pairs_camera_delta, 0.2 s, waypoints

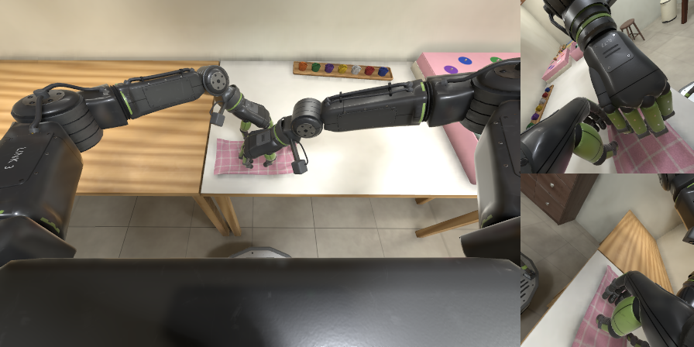R -6 -28 614, -1 38 93, -100 -1 0, 28, tips 15 25 124, 21 68 126, 4 68 125, -12 69 122, -27 70 110. L -10 -106 654, 0 52 86, -100 0 0, 29, tips 15 -25 124, 21 -69 125, 4 -69 125, -13 -70 122, -28 -71 109. Base. Head 0 62. Camera 568, 0 -47 -88

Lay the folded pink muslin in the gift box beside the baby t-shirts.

R: position x=+0 y=+4 z=+6 grip=+1 thumb thumb_x=+0 thumb_y=+0 thumb_z=+0 index index_x=+0 index_y=+0 index_z=+0 middle middle_x=+0 middle_y=+0 middle_z=+0 ring ring_x=+0 ring_y=+0 ring_z=+0 little little_x=+0 little_y=+0 little_z=+0 | L: position x=+0 y=+3 z=+6 grip=-1 thumb thumb_x=+0 thumb_y=+0 thumb_z=+0 index index_x=+0 index_y=+0 index_z=+0 middle middle_x=-1 middle_y=+1 middle_z=+0 ring ring_x=+0 ring_y=+0 ring_z=+0 little little_x=+0 little_y=+1 little_z=+0 | base forward=+0 left=+0 turn_left=+0.0
